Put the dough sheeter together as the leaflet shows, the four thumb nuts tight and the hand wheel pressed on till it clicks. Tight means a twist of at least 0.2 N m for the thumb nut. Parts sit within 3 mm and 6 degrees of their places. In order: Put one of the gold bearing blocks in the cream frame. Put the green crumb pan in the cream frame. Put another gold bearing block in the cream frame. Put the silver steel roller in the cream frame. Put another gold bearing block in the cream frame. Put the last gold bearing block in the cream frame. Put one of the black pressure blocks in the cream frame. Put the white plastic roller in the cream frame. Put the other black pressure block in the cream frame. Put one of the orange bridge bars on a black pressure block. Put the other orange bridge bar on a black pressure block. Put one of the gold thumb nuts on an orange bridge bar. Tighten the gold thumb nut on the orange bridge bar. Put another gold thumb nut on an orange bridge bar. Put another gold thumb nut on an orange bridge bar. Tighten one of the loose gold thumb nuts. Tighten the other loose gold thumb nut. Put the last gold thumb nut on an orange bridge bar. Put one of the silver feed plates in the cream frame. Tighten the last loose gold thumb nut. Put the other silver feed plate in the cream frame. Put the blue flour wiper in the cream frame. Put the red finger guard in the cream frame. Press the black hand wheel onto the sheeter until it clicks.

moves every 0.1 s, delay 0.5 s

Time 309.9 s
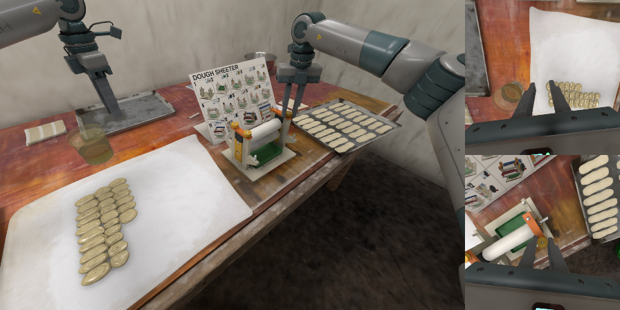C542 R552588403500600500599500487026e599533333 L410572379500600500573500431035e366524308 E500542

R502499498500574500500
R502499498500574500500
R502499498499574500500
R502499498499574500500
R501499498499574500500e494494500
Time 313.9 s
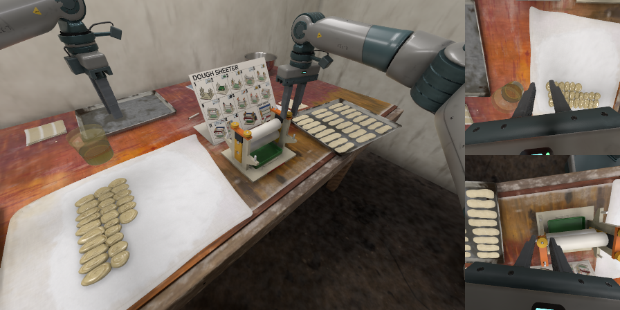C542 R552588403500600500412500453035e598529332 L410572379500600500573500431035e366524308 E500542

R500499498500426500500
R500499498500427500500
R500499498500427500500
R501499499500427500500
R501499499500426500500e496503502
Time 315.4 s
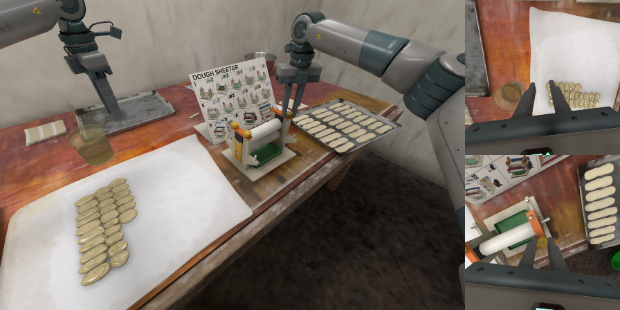C542 R552587403500600500600500508025e599533333 L410572379500600500573500431035e366524308 E500542

R501499498500547500500
R501499498500566500500
R501499498500572500500
R501499498500573500500
R501499498500574500500e496495501
R501499498500574500500
R501499498500574500500
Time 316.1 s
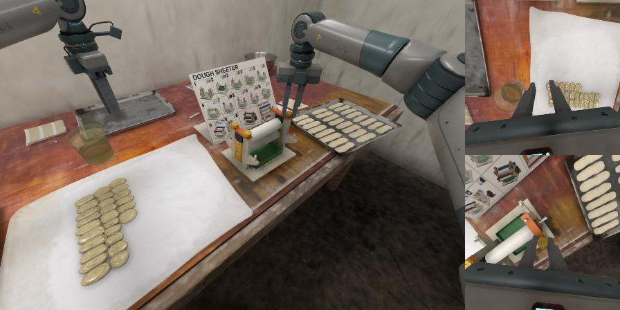C542 R552587403500600500598500478025e599533332 L410572379500600500573500431035e366524308 E500542

R501499498500573500500
R501499498500573500500
R501499498500574500500
R501499498500574500500
R501499498500574500500e495494501
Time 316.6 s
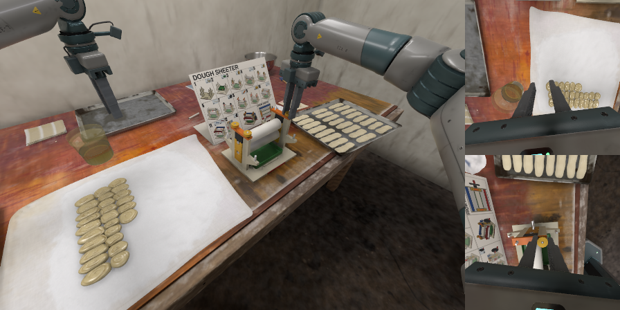C542 R552588403500600500531500405025e599532332 L410572379500600500573500431035e366524308 E500542

R501499498500574500500
R501499498500574500500
R501499498500574500500
R501499498500574500500
R501499498500574500500
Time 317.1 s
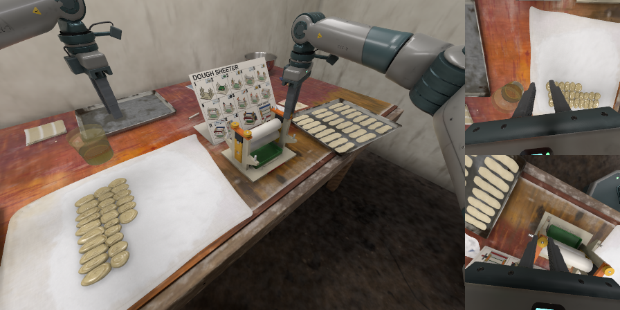C542 R552588403500600500433500426025e599530332 L410572379500600500573500431035e366524308 E500542

R501499498500574500500
R501499498500573500500e493492501
R501499498500573500500
R501499498500574500500
R501499498500574500500
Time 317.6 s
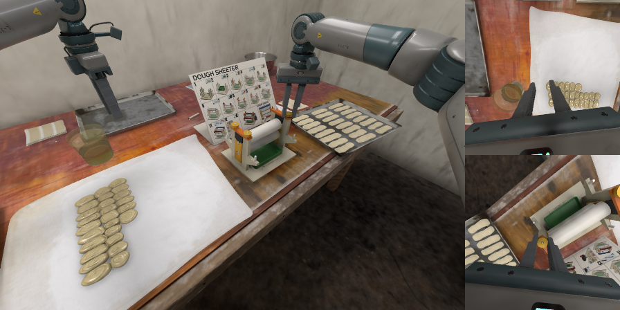C542 R552588403500600500402500521024e599527331 L410573379500600500573500431035e366524308 E500542

R501499498500574500500
R501499498500574500500
R501499498500570500514
R501499498500549500510
R501499498500521500500
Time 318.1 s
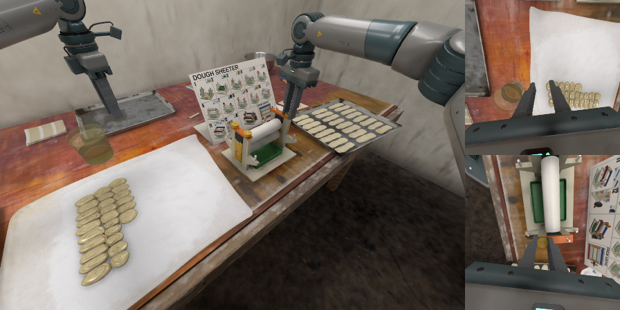C542 R552588403500600500469500595024e598524330 L410572379500600500573500431035e366524308 E500542

R501498499500484500500
R501499499500455500500
R501499499500437500500
R501500499500429500500
R500499499500427500500
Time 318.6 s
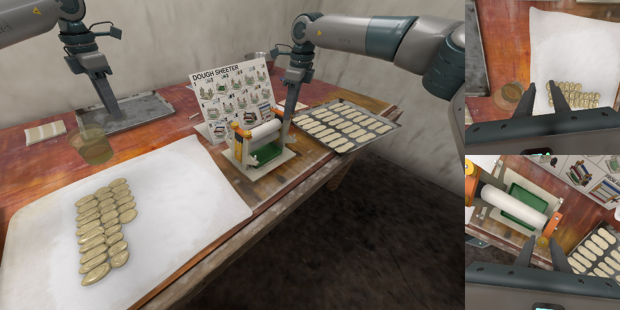C542 R552588403500600500557500582034e597521330 L410572379500600500573500431035e366524308 E500542

R500499499500426500500
R500499498500426500500e497507504
R501499498500426500500
R501499499500426501500
R501499499500426501500
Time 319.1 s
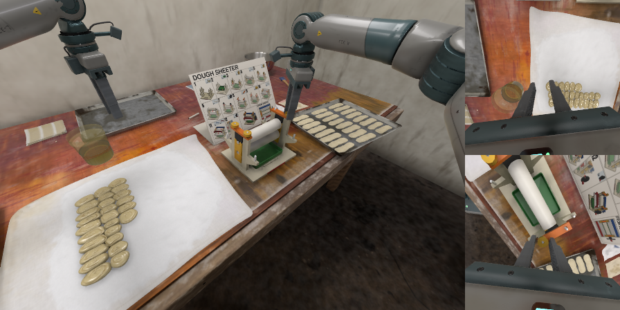C542 R552588403500600500493500600034e598523330 L410572379500600500573500431035e366524308 E500542

R501499499500427500500
R501500499500427500500
R500500498500426500500
R500499499500426500500
R501499499500426500500
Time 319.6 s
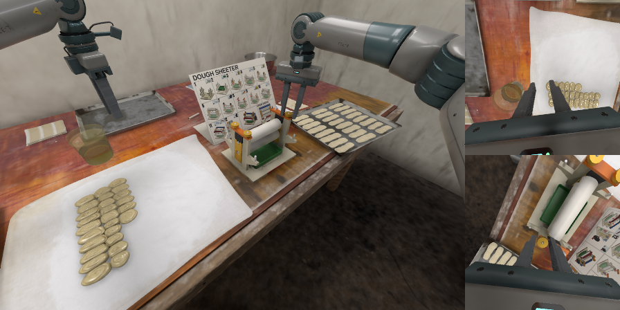C542 R552588403500600500410500543034e598526331 L410572379500600500573500431035e366524308 E500542

R501499499500427501500e497504502
R501499499500427501500
R501499498500426501500
R500499498500426500500
R500500498500426500500
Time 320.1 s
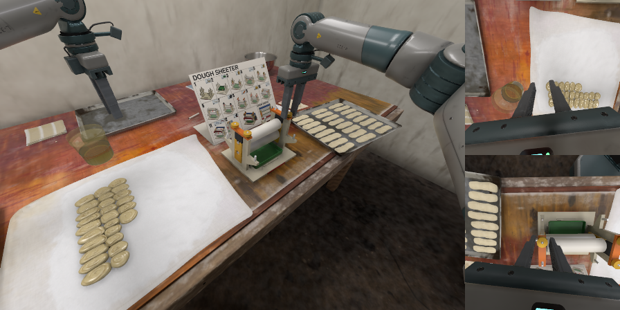C542 R552588403500600500417500444034e598529332 L410573379500600500573500431035e366524308 E500542

R500499499500426500500
R501499499500426500500
R501499499500426500500
R501499499500427500500
R501499499500427500500
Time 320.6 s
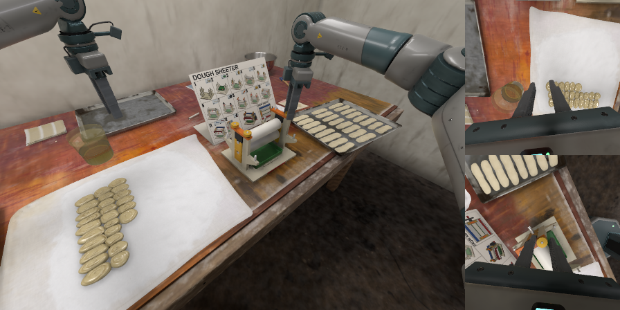C542 R552588403500600500507500400034e599531332 L410572379500600500573500431035e366524308 E500542

R501499499500431500466
R501499498500451500500
hold
R501499498500492500500
hold
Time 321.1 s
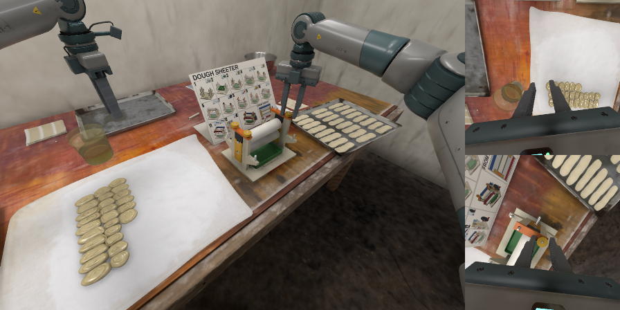C542 R552588403500600500590500456034e599533332 L410572379500600500573500431035e366524308 E500542

hold
hold
hold
R501499498500524500500e496496501
R501499498500547500500
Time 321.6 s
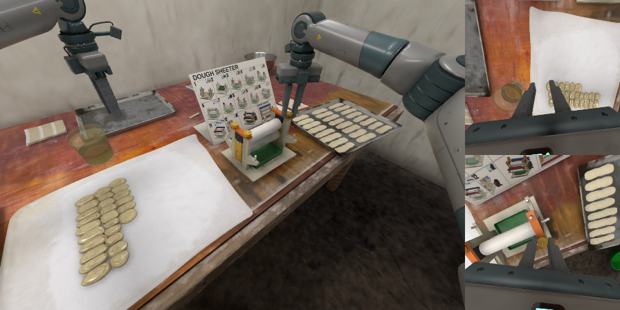C542 R552587403500600500600500508026e599534332 L410572379500600500573500431035e366524308 E500542

R501499498500566500500
R501499498500572500500
R501499498500574500500
R501499498500574500500
R501499498500574500500
R501499498500575500500
R501499498500575500500
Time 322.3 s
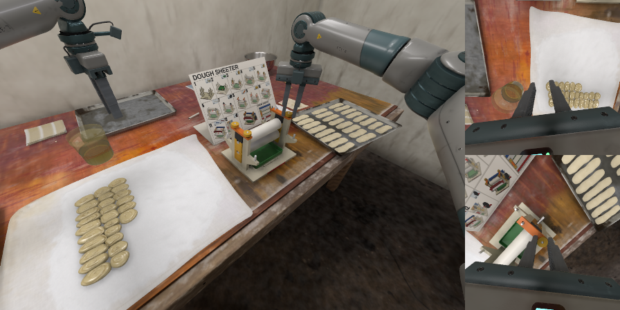C542 R552587403500600500591500460026e599533332 L410572379500600500573500431035e366524308 E500542

R501499498500575500500e496496501
R501499498500574500500
R501499498500572500500
R501499498500564500500
R501499498500554500500
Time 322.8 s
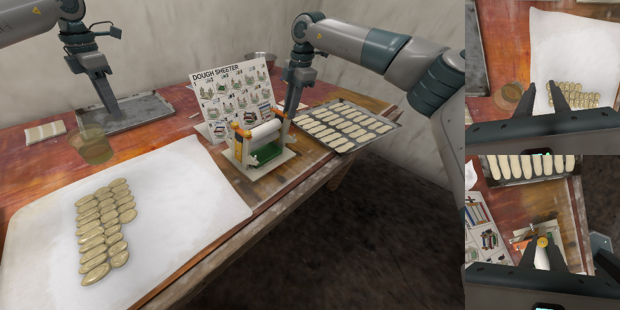C542 R552588403500600500511500401026e599532332 L410572379500600500573500431035e366524308 E500542

R501499498500545500500
R501499498500541500500
R501499498500540500500e495496501
R501499498500540500500
R501499498499540500500
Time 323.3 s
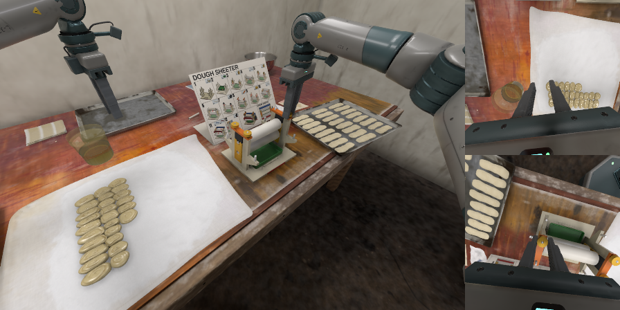C542 R552588403500600500423500436026e599530331 L410572379500600500573500431035e366524308 E500542

R501499498499540500500
R501499498500541500500
R501499498500540500500
R501499498500540500500
R501499498500540500500
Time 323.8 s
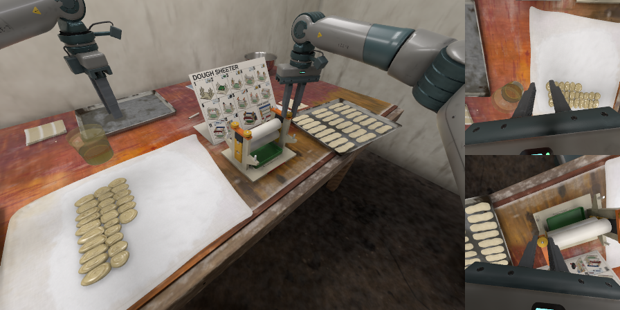C542 R552588403500600500401500489026e599528331 L410572379500600500573500431035e366524308 E500542

R501499499500540500500
R501499499500539499500
R501499499500539499500
R501499499500540499500
R501499499500540500500
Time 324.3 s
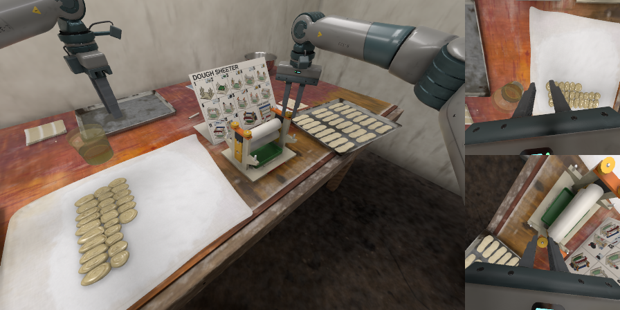C542 R552588403500600500411500545025e598527331 L410572379500600500573500431035e366524308 E500542

R502499498500540500500e496496501
R502499498500540500500
R502499498500539500500
R502499498500532500500
R501499498500524500500
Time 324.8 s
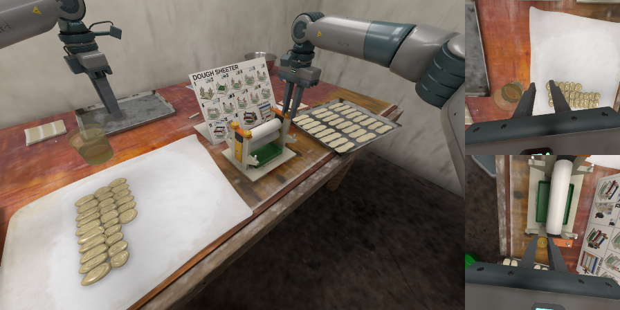C542 R552588403500600500448500586024e598525331 L410572379500600500573500431035e366524308 E500542

R501499498500518500500
R501499498500494500500
hold
hold
hold
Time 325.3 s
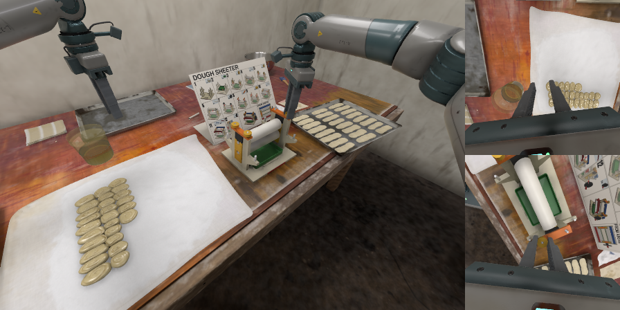C542 R552588403500600500497500600024e598524330 L410573379500600500573500431035e366524308 E500542

hold
R501499498500498500514
R501499498500498500511
hold
hold
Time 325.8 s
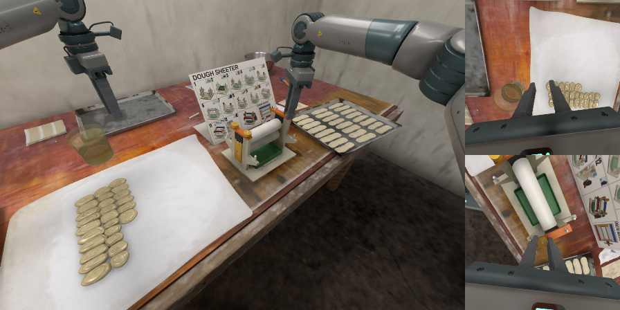C542 R552588403500600500496500600024e598524330 L410572379500600500573500431035e366524308 E500542

hold
R500499499
R500494499
R500487499
R498476498
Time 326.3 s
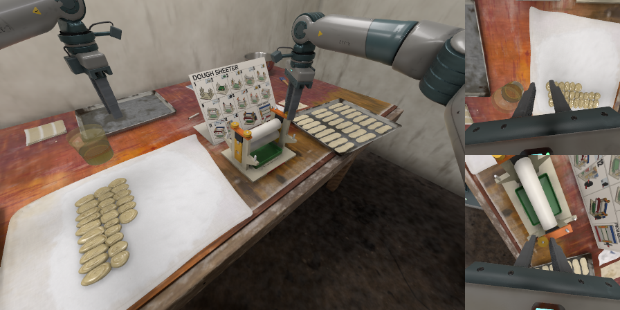C542 R552588403500600500494500600035e598524330 L410572379500600500573500431035e366524308 E500542

R493467495500499500500
R488467492500491500500
R484476491500478500500
R480487489500466500500
R476494487500459500500
R472497485500457500500
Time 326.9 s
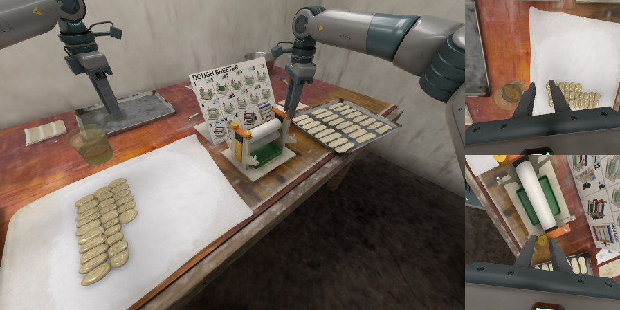C542 R552583403500600500494500600035e597522330 L410572379500600500573500431035e366524308 E500542

R469497484500457500500
R469497484500457500500
R468496484500457500500
R469496484500457500500
R468496483500457500500
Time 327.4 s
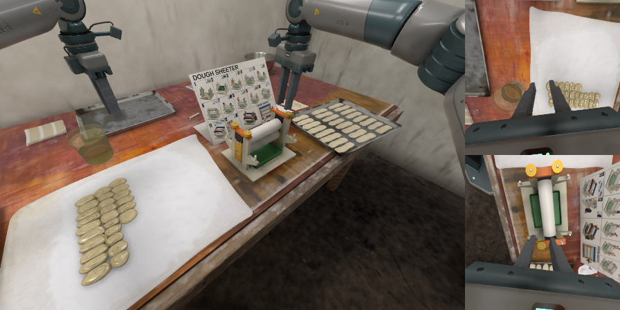C542 R544576399500600500458500591035e594518330 L410572379500600500573500431035e366524308 E500542

R469497483500457501500
R468497483500457501500
R469497484500457500500e482501505
R469497484500457500500e480500505
R469497483500456500500
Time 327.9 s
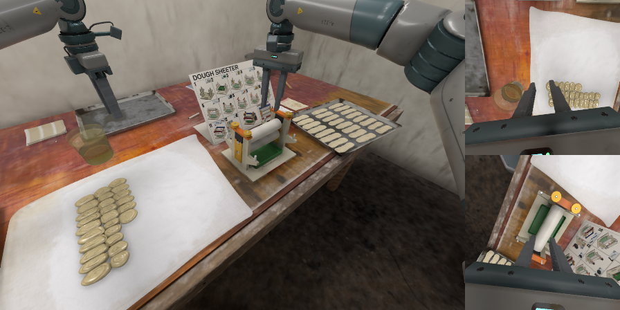C542 R531575394500600500413500549035e589519332 L410572379500600500573500431035e366524308 E500542

R469496483500457500500
R469496483500457500500
R469496484500457500500
R471497485499459501500
R473497486499463501500
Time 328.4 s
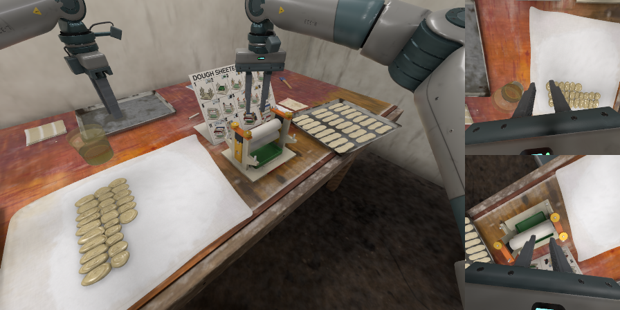C542 R517574387500600500401500490035e583519333 L410573379500600500573500431035e366524308 E500542

R481498489500472501500
R489498493500484500500
R496499497500493500500
R500499498
hold
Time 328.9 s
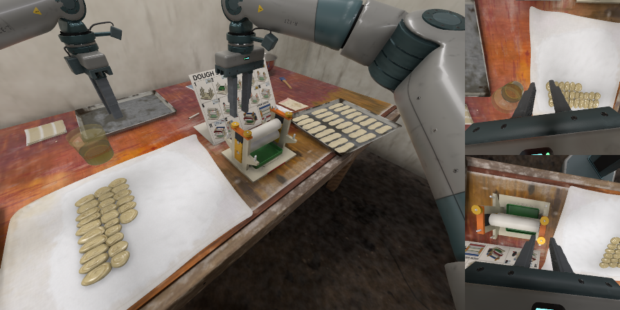C542 R504573381500600500424500435035e576519335 L410573379500600500573500431035e366524308 E500542

hold
B498501501
B494504504
B487509508
B479514512
B472518516
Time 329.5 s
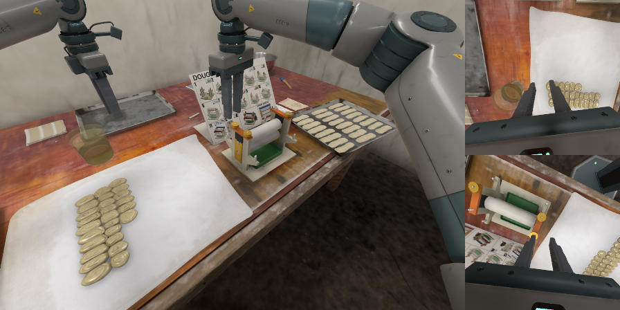C542 R500572379500600500438500421035e572520336 L410573379500600500573500431035e366524308 E500542

B465522520
B459526524
B453530527
B449533530
B445535532
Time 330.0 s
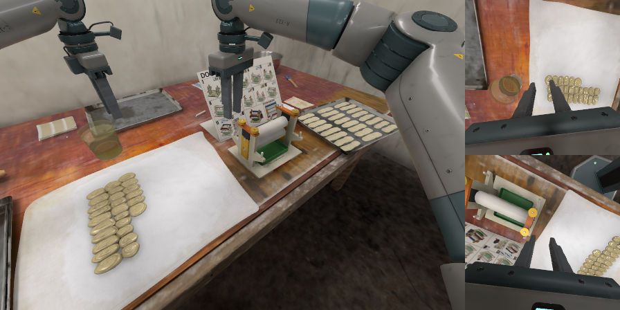C542 R500572379500600499438500421035e573520336 L410573379500600500573500431035e367524309 E500542

B442537534
B439538536
B437539537
B437539537
B437539536
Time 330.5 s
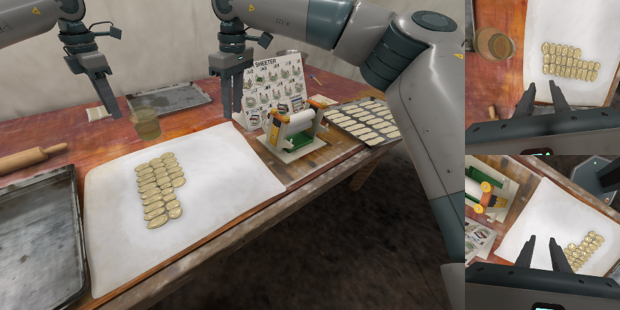C542 R500572379500600500438500421035e575520337 L410572379500600500573500431035e369524312 E500542

B439538536
B441537535
B445535533
B448533530
B453530527
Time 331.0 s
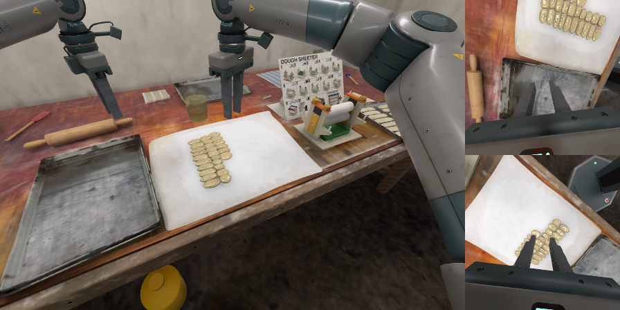C542 R500572379500600500438500421035e576520338 L410572379501600500573500431035e370524313 E500542

B458526524
B465522521
B471518518
B478515513
R501500500 B485510509
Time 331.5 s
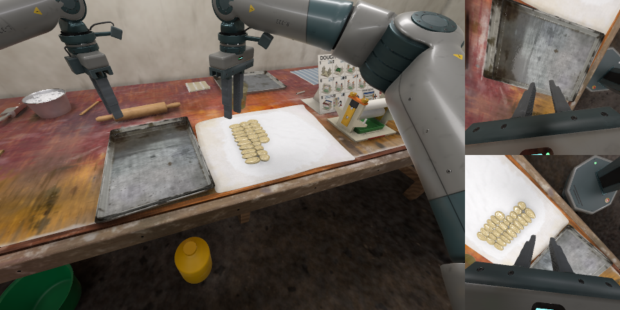C542 R501572380500600500438500421035e576520338 L410573380501600500573500431035e369524313 E500542

B493505504
B500503505
B507506511
B513511521
B519517532
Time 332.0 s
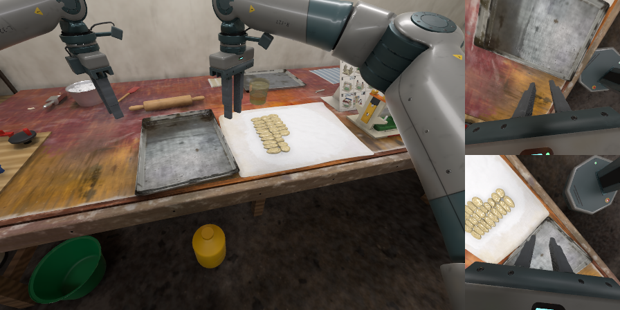C542 R501572380500600500438500421035e574520337 L411573380501600501573500431035e368524311 E500542

B524523542
B529529551
B533533559
B537537567
B540541573
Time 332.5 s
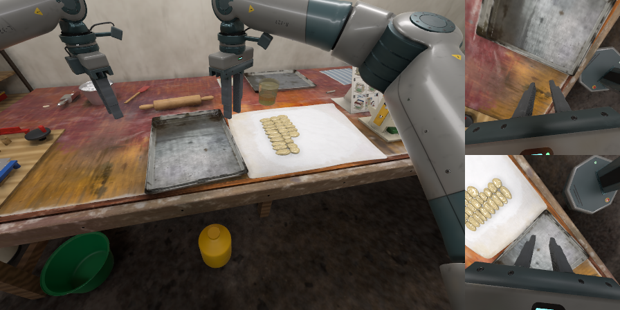C542 R500572380500600500438500421035e573520335 L410572380500600500573500431035e367524310 E500542

B543544578
B545546582
B546547584
B546548584
B545547583
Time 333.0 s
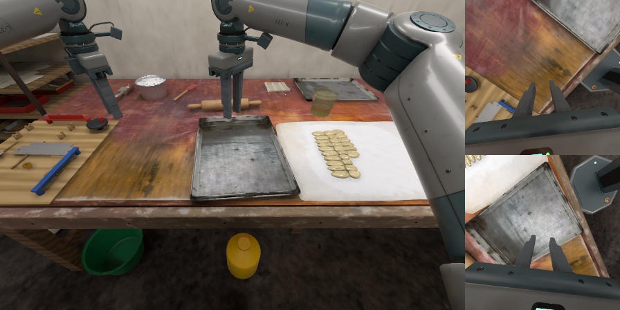C542 R500572380500600500438500421035e576520332 L410572379500600500573500431035e370524310 E500542

B544546582
B542544578
B540541573
B536537567
B533533560
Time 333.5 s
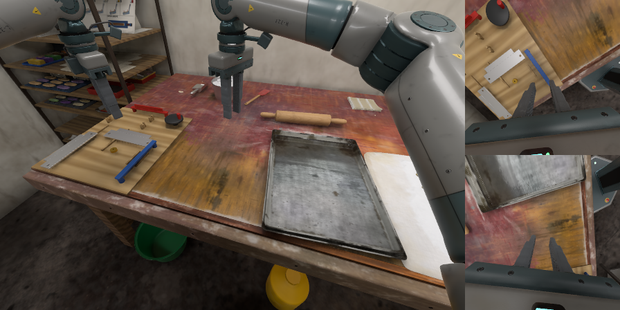C542 R500572379500600500438500421035e577520331 L410573379500600500573500431035e371524309 E500542

B528528551
B524522542
B518517532
B513511521
B506506510
